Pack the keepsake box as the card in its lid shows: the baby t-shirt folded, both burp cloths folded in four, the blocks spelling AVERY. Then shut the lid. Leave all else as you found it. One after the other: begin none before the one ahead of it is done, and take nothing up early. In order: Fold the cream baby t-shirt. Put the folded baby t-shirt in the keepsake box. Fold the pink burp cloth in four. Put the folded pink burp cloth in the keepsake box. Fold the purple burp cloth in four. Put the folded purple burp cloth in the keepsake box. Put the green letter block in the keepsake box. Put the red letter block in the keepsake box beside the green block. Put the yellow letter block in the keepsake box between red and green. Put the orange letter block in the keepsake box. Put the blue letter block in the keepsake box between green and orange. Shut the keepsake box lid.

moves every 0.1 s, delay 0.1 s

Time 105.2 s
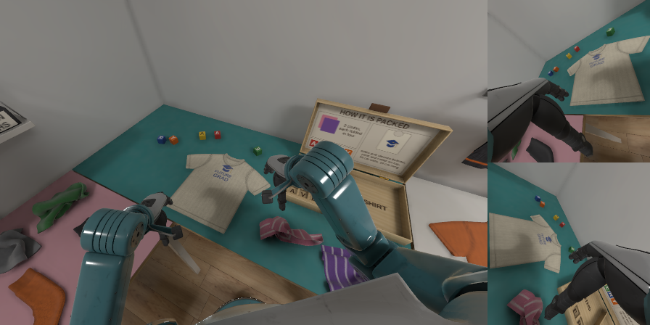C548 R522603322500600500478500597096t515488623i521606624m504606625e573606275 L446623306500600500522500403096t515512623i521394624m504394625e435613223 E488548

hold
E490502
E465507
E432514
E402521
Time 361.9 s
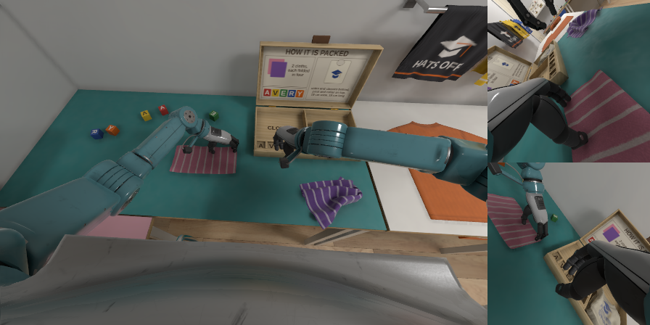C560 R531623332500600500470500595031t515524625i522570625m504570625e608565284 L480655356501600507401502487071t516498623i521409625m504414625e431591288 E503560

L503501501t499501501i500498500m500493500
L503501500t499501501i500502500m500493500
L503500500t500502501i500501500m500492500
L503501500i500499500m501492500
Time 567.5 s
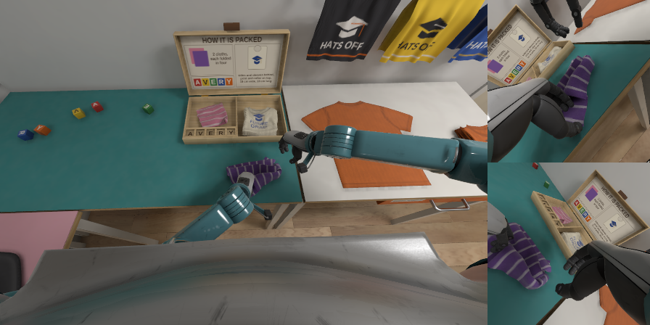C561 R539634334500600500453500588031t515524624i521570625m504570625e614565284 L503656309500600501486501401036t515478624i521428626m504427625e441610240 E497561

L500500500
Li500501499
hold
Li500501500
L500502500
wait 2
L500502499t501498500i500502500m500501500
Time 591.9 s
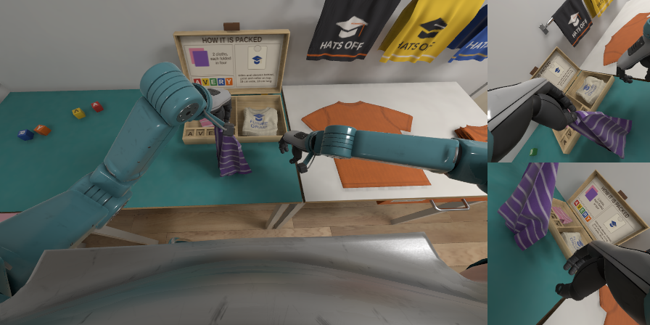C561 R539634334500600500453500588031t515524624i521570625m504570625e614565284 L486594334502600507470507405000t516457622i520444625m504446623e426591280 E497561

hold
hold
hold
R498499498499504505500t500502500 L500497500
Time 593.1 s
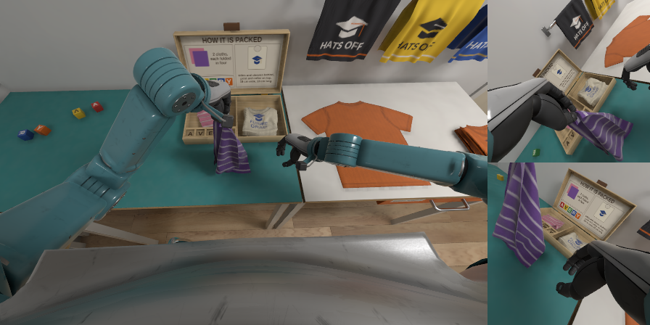C561 R533632330472596495475498597028t515526624i521568625m504569625e617568278 L486589334502600507470507405000t516457622i520444625m504446623e426588284 E497561

R493499495497509512500t500501500i500499500m500499500 L500494501
R492499494499509512500t500504500i500498500 L500494501
R490498493500509511500t500501500i500499500 L500494500
R489498494500509511500t500504500i500497500m500498500 L500494500
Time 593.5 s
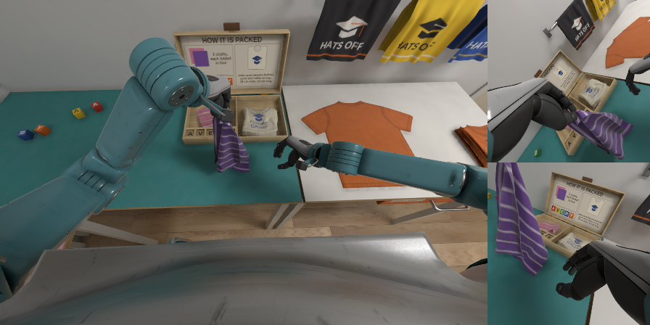C561 R530632327455589495488499599027t515526624i521568625m504569625e618571273 L486586335502600507470507405000t516457622i520444625m504446623e426585286 E497561

R489499495500509512500t500498500i500501500m500499500 L500494501
R489499494501509512500i500501500 L500494501
R489499493501510512500 L500494500
R488499494501510512500 L500494500e499495505
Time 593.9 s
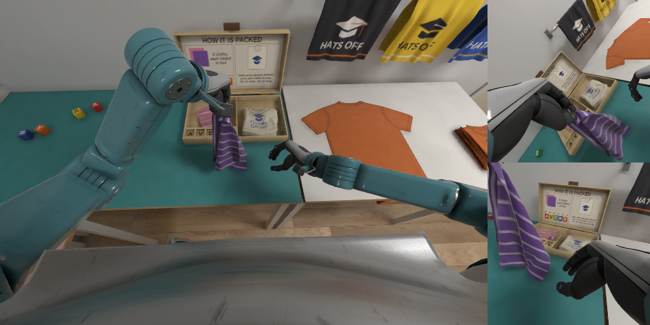C561 R524630325441580503502498600026t515527624i521567625m504567625e617578267 L486584335502600507470507405000t516457622i520444625m504446623e426584288 E497561

R488499494501509511500e492517485 L500494500e497492506
R488499494501509511500 L500494501e496491506
R489499494500509511500 L500495501e496492505
R493500496500505507500 L500497500e497495503
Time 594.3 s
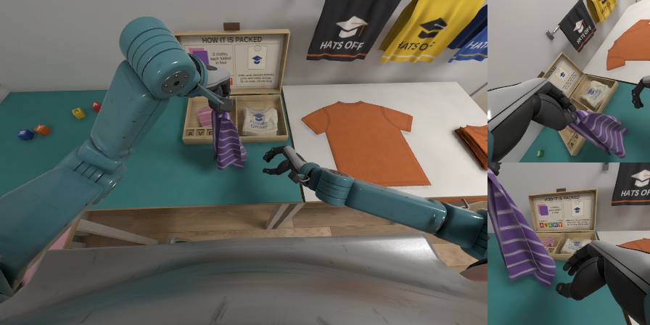C561 R519629322429569513516499599027t515525624i521568625m504567625e613585260 L486581335502600507470507405000t516457622i520444625m504446623e425581290 E497561

hold
hold
hold
hold
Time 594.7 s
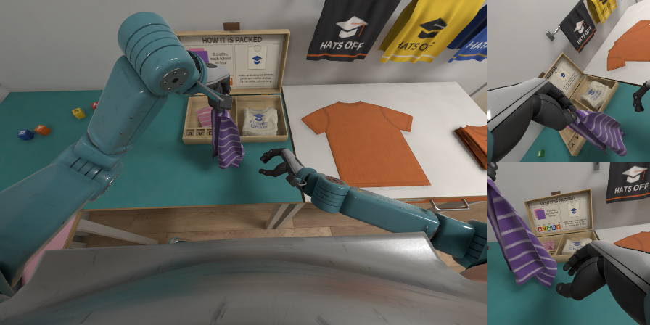C561 R517629322425564516521500598027t515525624i521568625m504567625e611588257 L486580335502600507470507405000t516457622i520444625m504446623e425580291 E497561

hold
hold
hold
hold
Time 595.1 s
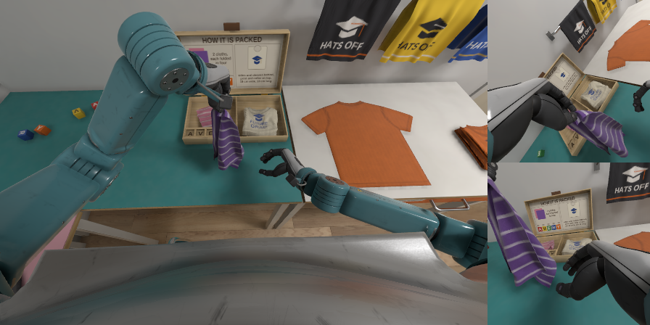C561 R517629322425564516521500598027t515525624i521568625m504567625e611588257 L486580335502600507470507405000t516457622i520444625m504446623e425580291 E497561

R493503506t500501500i500499500m500499500
R486505512500499500500t500504500i500496500m500496500
R483506515500498500500
R484506514500497500500t500504500i500496500m500496500
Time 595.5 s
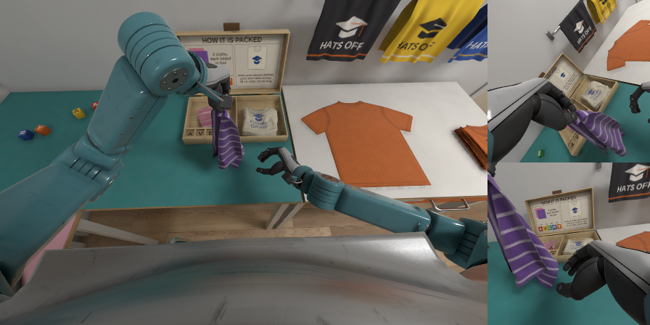C561 R514630324425564516520500598025t515526624i521567625m504566625e609590259 L486580335502600507470507405000t516457622i520444625m504446623e425580291 E497561

R485505513500497500500t500499500i500499500m500501500
R485504512500497500500t500503499i500497499m500499499
R485503510500497500500t500500501i500499500m500499500
R487503509500497500500t500502500i500498500m500499500
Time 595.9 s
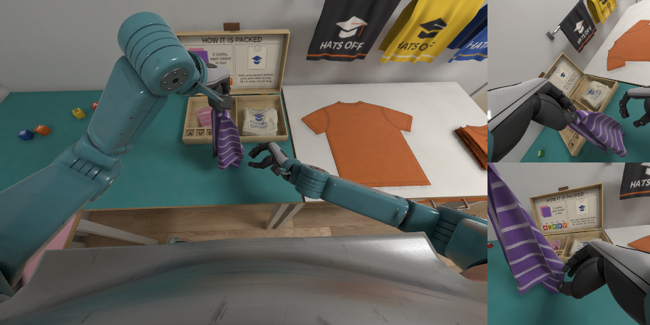C561 R507633330424564512516500599020t515529624i521563625m504564625e603592265 L486580335502600507470507405000t516457622i520444625m504446623e425580291 E497561

R493502506500498500500t501507499i500495499m500498500
R497500502t500501500i500501500m500500501
Rt500505499i500498499m500499500
R500500500t499497501i500503501m500501500
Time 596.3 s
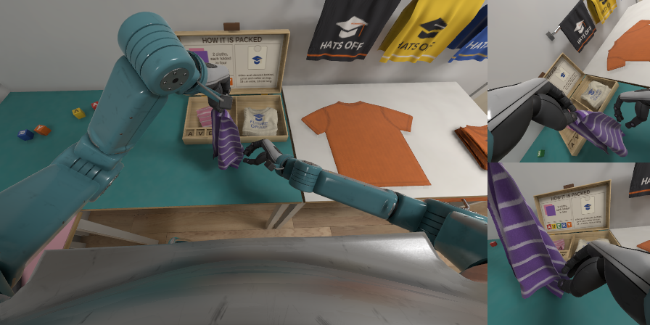C561 R503633332424564510513500599012t516534623i521559624m504562625e600593268 L486580335502600507470507405000t516457622i520444625m504446623e425580291 E497561

hold
R495500502
R490499503
R489499503500499500500
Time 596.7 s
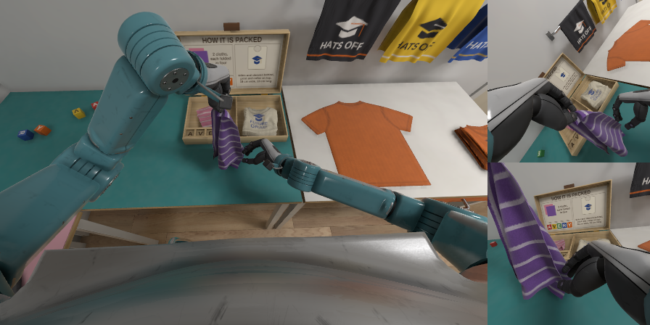C561 R502633333424564510513500599016t515531624i521562625m504563625e599593269 L486580335502600507470507405000t516457622i520444625m504446623e425580291 E497561

R490500502500498500500e495498509
R491500502500497500500e496498509
R492499502e496499507
R495500501500499500500
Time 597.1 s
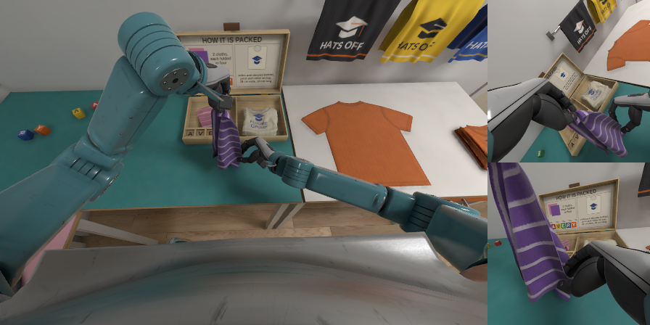C561 R498633334424564507510500600017t515531624i521562625m504563625e596593272 L486580335502600507470507405000t516457622i520444625m504446623e425580291 E497561

hold
hold
hold
Rt500504500i500497500m500497500
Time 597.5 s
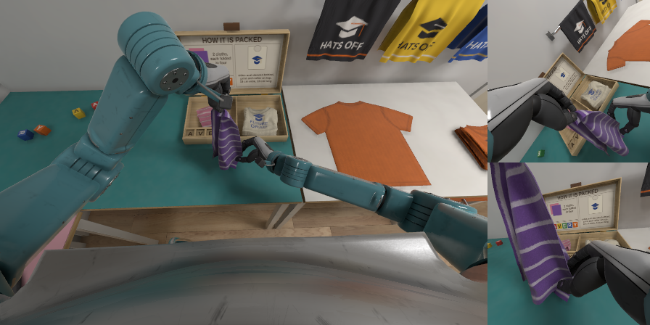C561 R497633334424564507509500600017t515531624i521562625m504563625e595593273 L486580335502600507470507405000t516457622i520444625m504446623e425580291 E497561

Ri500496500m500496500
Rt500502500i500499500m500501500
Rt501506499i500496499m500499500
Rt500502500i500497500m500498500
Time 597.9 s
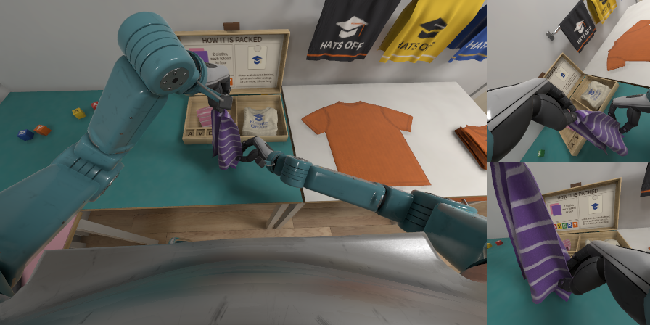C561 R497633334424564507509500600011t515534624i521560625m504561625e595593273 L486580335502600507470507405000t516457622i520444625m504446623e425580291 E497561

Rt500503500i500496500m500496500
Rm500496500
Rt500504499i500498499m500499500
Rt501509497i500495498m500498499
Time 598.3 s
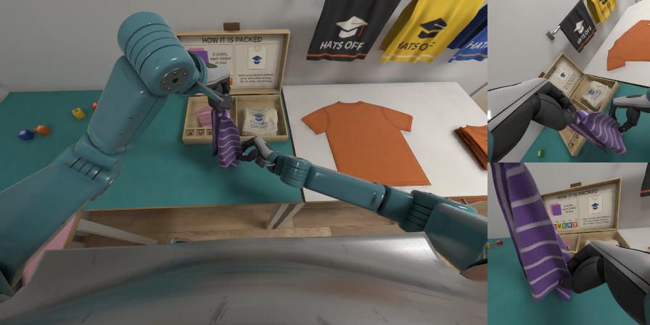C561 R497633334424564507509500600004t515537624i521556625m504558625e595593273 L486580335502600507470507405000t516457622i520444625m504446623e425580291 E497561

Rt500504500i500496500m500496500
Ri500498501
Ri500497501m500496501
Rt500505500i500494499m500496500
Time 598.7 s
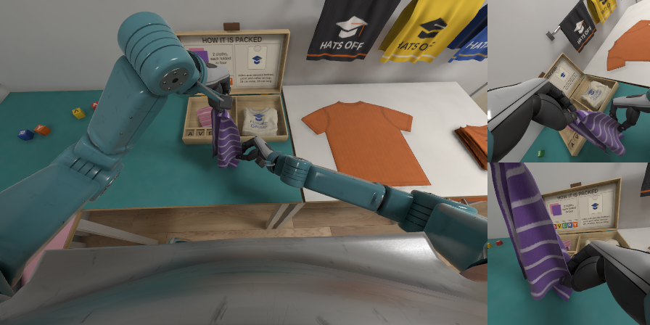C561 R497633334424564507509500600000t515540625i521554626m504554625e595593273 L486580335502600507470507405000t516457622i520444625m504446623e425580291 E497561

Rt500506500i500493499m500495500
Ri500493498m500495500
Rt500503499i499495499
Rt501512496i498492497m500496497
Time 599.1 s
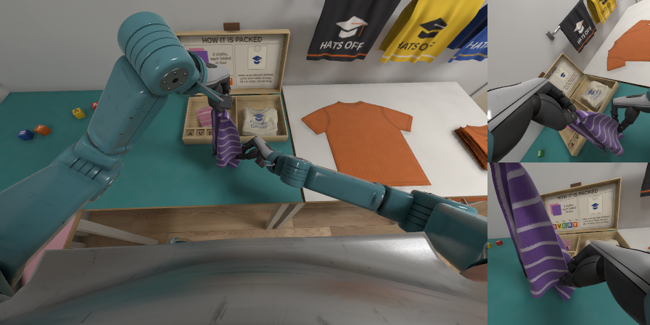C561 R497633334424564507509500600000t515539626i522551626m504551627e595593273 L486580335502600507470507405000t516457622i520444625m504446623e425580291 E497561

Rt502519493i498488495m500494496
Rt503524492i498485494m501493496
hold
Rt502522492
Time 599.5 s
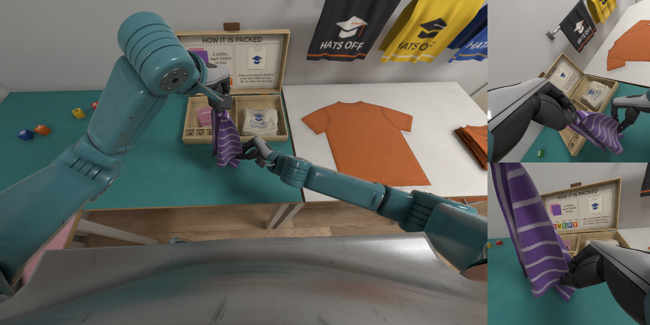C561 R497633334424564507509500600000t515540626i522551626m504551626e595593273 L486580335502600507470507405000t516457622i520444625m504446623e425580291 E497561

hold
hold
hold
hold
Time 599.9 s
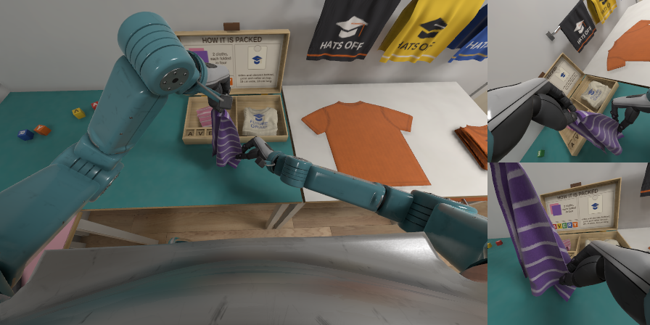C561 R497633334424564507509500600000t515540626i522551626m505551626e595593273 L486580335502600507470507405000t516457622i520444625m504446623e425580291 E497561

hold
hold
hold
hold
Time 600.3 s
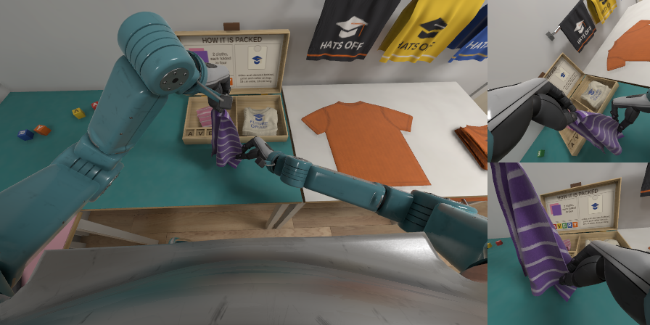C561 R497633334424564507509500600000t515540626i522551626m505551626e595593273 L486580335502600507470507405000t516457622i520444625m504446623e425580291 E497561

R503495503500499497500 L494500501500499500500
R507490506500498493500 L489499502500498499500
R508488508500497491500 L487499503500498499500
R507489508500497492500 L488499503500498500500
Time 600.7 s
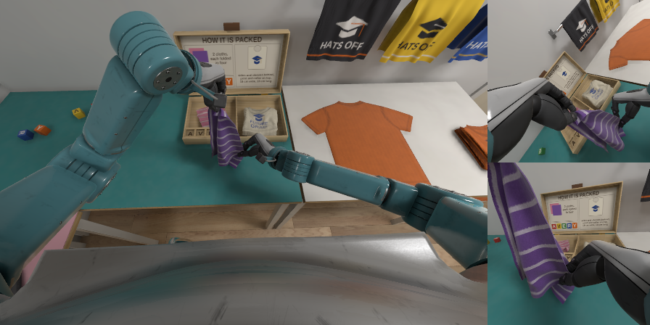C561 R499631335428569506507499600000t515540626i522551626m505551626e597590276 L483580336503600507472508404000t516457622i520444625m504446623e423580290 E497561

R504493505499498495500 L492500502
R501497502 L497500501
hold
hold
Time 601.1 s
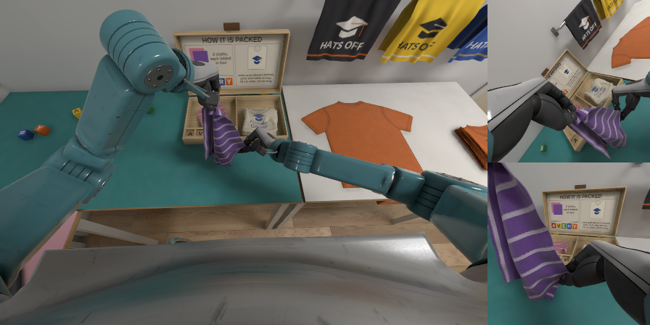C561 R501628337432573504505500600000t515540626i522551626m505551626e598586280 L481580336502600507473507404000t516457622i520444625m504446623e421580289 E497561

R505492504501499495500 L492501503500499500500
R510485508501498490500 L485502506
R511481509501497488500 L482502508500498500500
R510482508501497488500 L483502508501498500500
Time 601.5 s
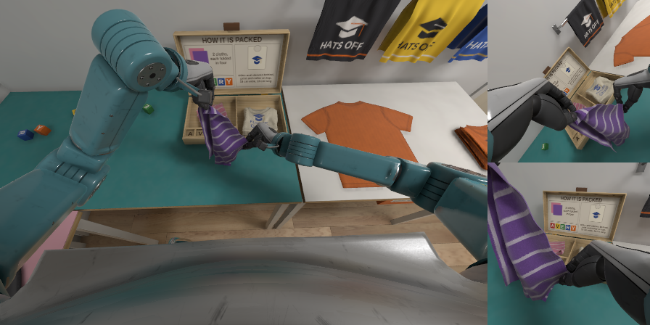C561 R503624339439579503503498600000t515540626i522551626m505551626e599583283 L476580338502600507475507404000t516457622i520444625m504446623e418580288 E497561

R509482508501497489500 L485503506501498500500
R507482508501497490500 L486504506500498500500
R506482508501497490500 L487504507500498500500
R506482507500497490500e498481515 L489505506501498500500
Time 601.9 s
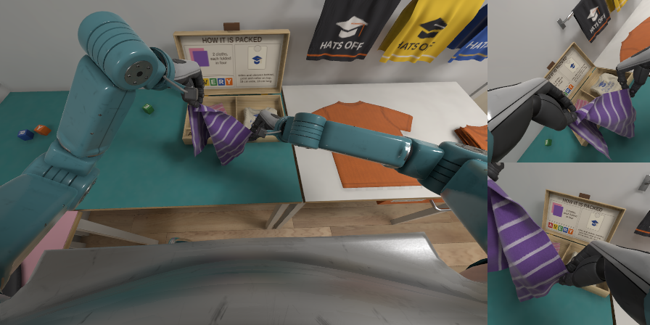C561 R508617343453588503498496600000t515540626i522551626m505551626e600575290 L470582341502600508478508403000t516457622i520444625m504446623e414581286 E497561

R505482507500497490500e497481515 L489505506501498500500
R504482507501497490500e496483514 L489505506500498500500
R503480507502497490500e494483514 L490506507500498500500
R503479508502497489500 L491508508501498500500
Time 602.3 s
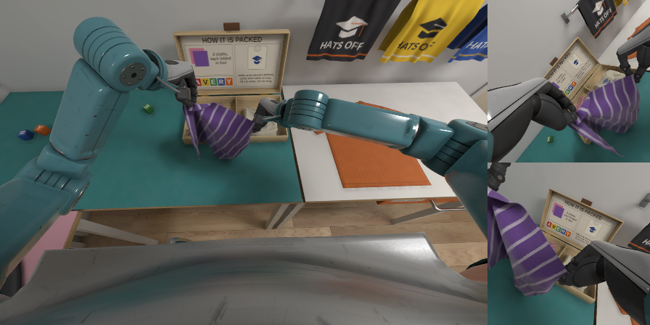C561 R510609346466594502493496600000t515540626i522551626m505552626e598568296 L465584344502600508481509402000t516457622i520444625m504446623e411581284 E497561

R502479508502497488500 L492509507501498500500
R501480508502496488500 L492510507501497500500
R500481508502496489500 L493512508
R499483508502497489500 L494513508500498500500
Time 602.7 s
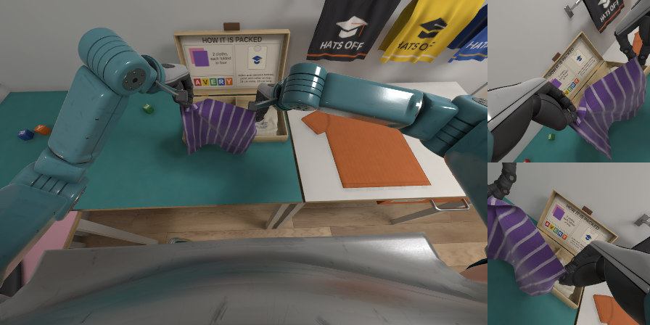C561 R512600349483598504487494599000t515541626i522551626m505552627e595560302 L461588347501600510484510402000t516457622i520444625m504446623e409582281 E497561

R498484508503497488500 L495514508500497500500
R497486507503496489500 L496513507
R498492505 L498508504501499499500
R499497502500499498500
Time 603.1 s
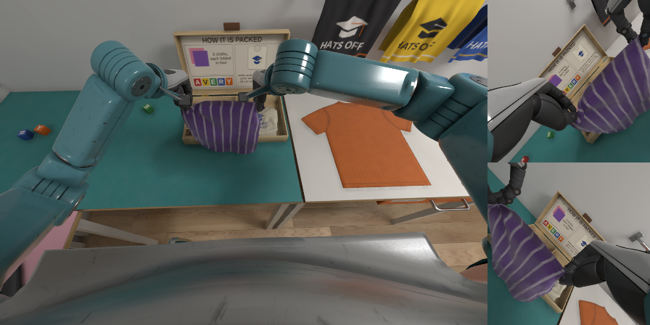C561 R511594353498600507481493598000t515541626i522551626m505552627e589554307 L460594350501600510487510401000t516457622i520444625m504446623e408584279 E497561

L500500500
hold
hold
hold
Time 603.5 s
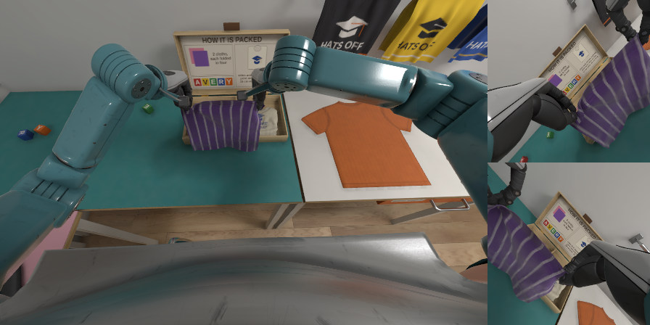C561 R511594353499600507481493598000t515541626i522551626m505552627e588553307 L459594350502599510487510401000t516457622i520444625m504446623e408585279 E497561

hold
hold
hold
hold
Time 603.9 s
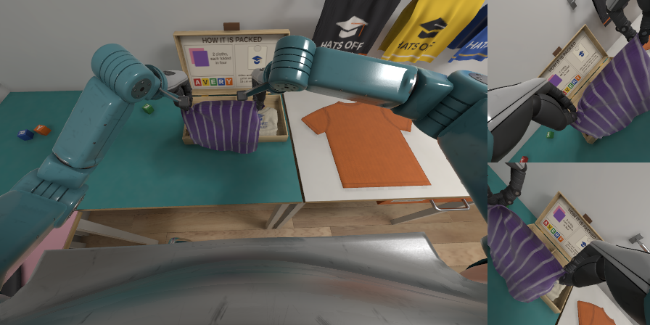C561 R511594353499600507481493598000t515541626i522551626m505552627e588553307 L459594350502599510487510401000t516457622i520444625m504446623e408585279 E497561

R502505504501500500500 L498502504500499501500
R504509508502500500500 L496505508500498501500
R504511509503500501500 L496507510500497500500
R503510508 L497508509
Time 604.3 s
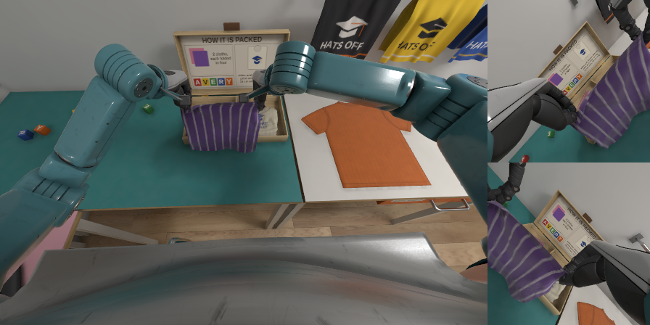C561 R512596355499600509481491598000t515541626i522551626m505552627e588554307 L458595352501599510489510401000t515457622i520444625m504446623e408584279 E497561

R502512506 L498510506500499500500
R502513504501501500500 L498512503
R501514501e500504498 L498513501
R501516498e501504498 L499515498
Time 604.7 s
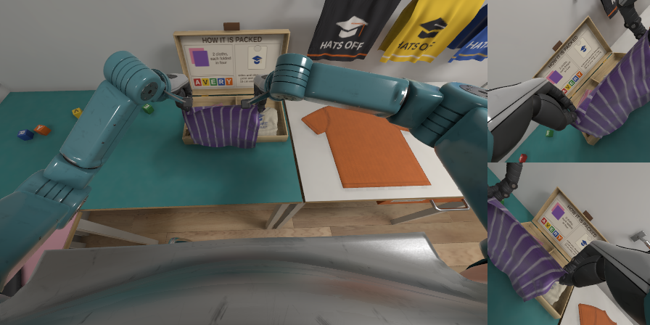C561 R513602357498599511482489598000t515541626i522551626m505552627e589557306 L458600355501599510491510401000t515457622i520444625m504446623e409585278 E497561

R501517494 L500516494
R501517490 L500517490
R501515487 L500516486
R501515484499500500500 L500516484499500500500
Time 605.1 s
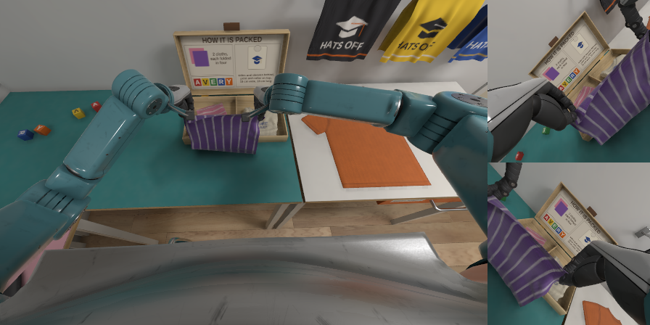C561 R513609354498599511482489598000t515541626i522551626m505552627e589560304 L458607352501599510491510401000t515457622i520444625m504446623e408588274 E497561

R501515483 L501515483
R500515483498500500500 L501515482499500501500
R501514483 L501515482498500501500
R501514483499500500500 L500514482
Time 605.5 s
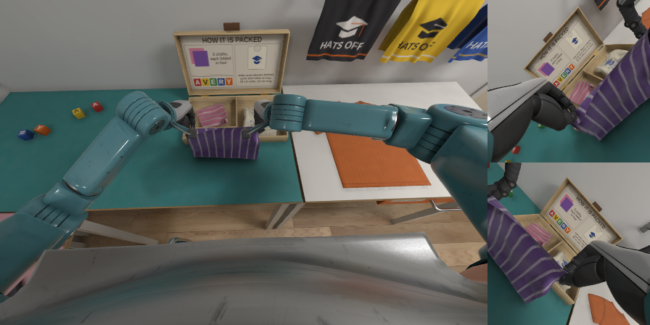C561 R513615347498600509482491598000t515541626i522551626m505552627e590564302 L458613344500600509491509401000t515457622i520444625m504446623e406592268 E497561

R501514483499500499500 L500514482
R501514482 L500514482499500500500e494503487
R501513482498500500500 L501514482498500500500e494502488
R501512484 L501513483
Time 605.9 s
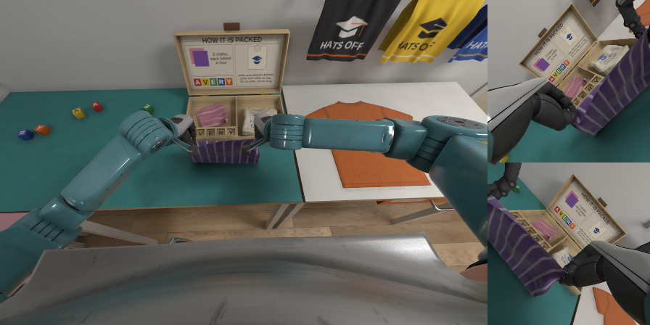C561 R514621339499600508482492598000t515541626i522551626m505552627e591568300 L458619336500600507491507401000t515457622i520444625m504446623e404594262 E497561

R501513484e502505496 L500512483499500500500
R501513483499499500500 L500513483498500500500
R500512484498500500500 L501513483
R501512484 L501512483499500500500
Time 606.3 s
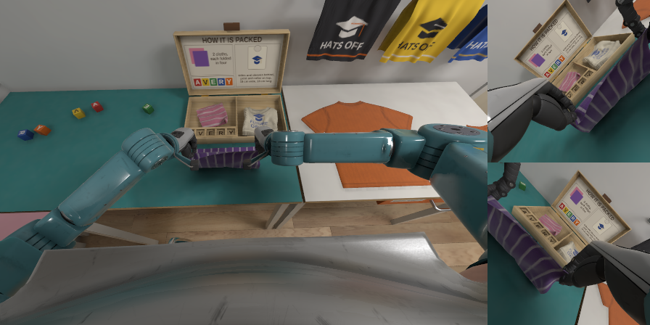C561 R514627332499600506481494598000t515541626i522551626m505552627e592571297 L459625329500600505491505401000t515457622i520444625m504446623e402595256 E497561

R501511483499500500500 L500512483499500500500
R501511482499500499500 L500512482498500500500
R501512482498500499500 L501512482
R500512482497500500500 L501512481498500501500
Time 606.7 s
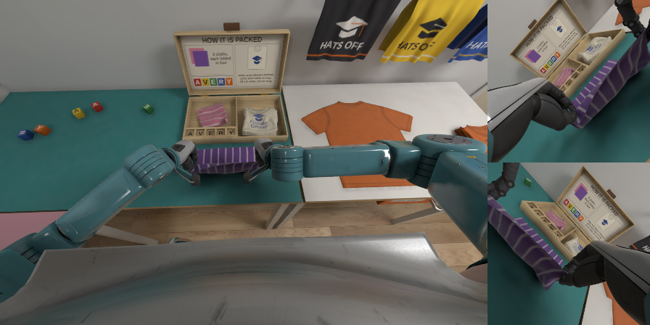C561 R515632325499600504482496598000t515541626i522551626m505552627e593575295 L459630321500600503491503400000t515457622i520444625m504446623e401596250 E497561

R501511482 L500512481497500501500
R501510482498500499500e500504497 L500511482
R501506489 L500506489499500500500
R500502496 L500502496
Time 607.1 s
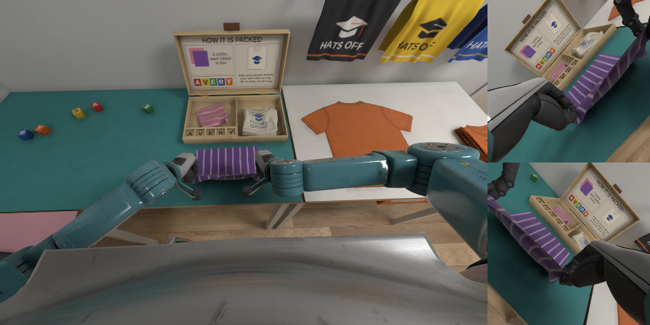C561 R515636317500600501482499598000t515541626i522551626m505552627e593578292 L459635313500600500491500400000t515457622i520444625m504446623e400597244 E497561

hold
R500500500
hold
L500500500
hold
R500500499 L500500498
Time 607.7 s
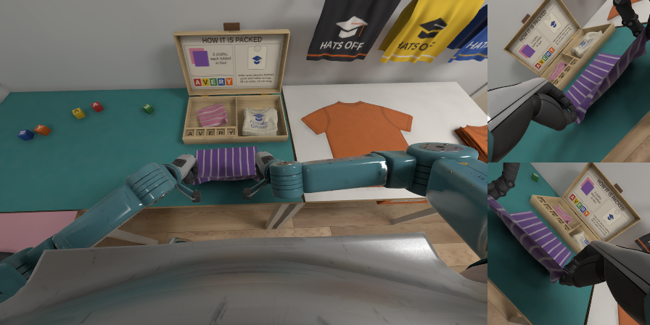C561 R515637317500600501482499598000t515541626i522551626m505552627e592578292 L459635313500600500491500400000t515457622i520444625m504446623e400597243 E497561

R500500494 L500500494
R499500489 L500500489
R499500488500499500500 L500500487
R498500488 L500500488
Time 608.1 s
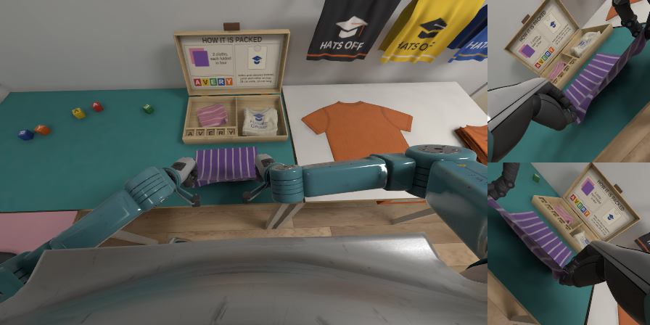C561 R515636314500600501482499598000t515541626i522551626m505552627e592579292 L460635310500600500491500400000t515457622i520444625m504446623e400597242 E497561

R499500488499500500500 L501501488
R499500489 L501500489
R499500494
hold
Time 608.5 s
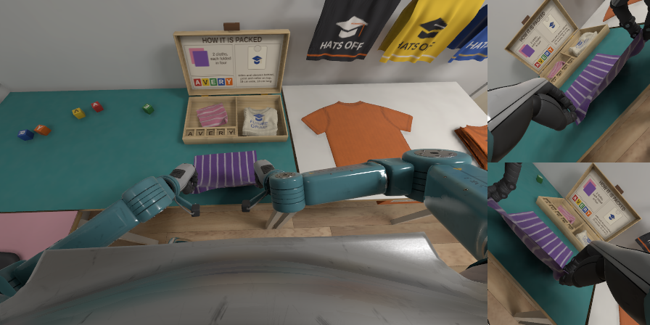C561 R514636309500600500481500598000t515541626i522551626m505552627e592580291 L460635305500600500491500400000t515457622i520444625m504446623e399597238 E497561

hold
R500500500 L500500500
L500500500
R499499506 L499500506499499499500
R498498516500499500500 L499499514
